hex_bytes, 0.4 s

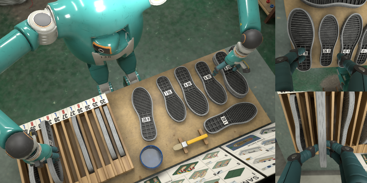R -342 911 103, 0 100 -5, 93 2 38, 5, tips 0 -12 143, 12 11 145, -12 10 145. L 373 992 504, -12 99 -3, -92 -12 -38, 85, tips 0 52 146, 12 -50 147, -12 -51 147. Base. Camera 1118, -2 93 38, 100 2 0

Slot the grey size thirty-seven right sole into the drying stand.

8127E69998188037F6FFF8008008008008008008008008007D252187093F80D80053B800800800800800800800800800800800800
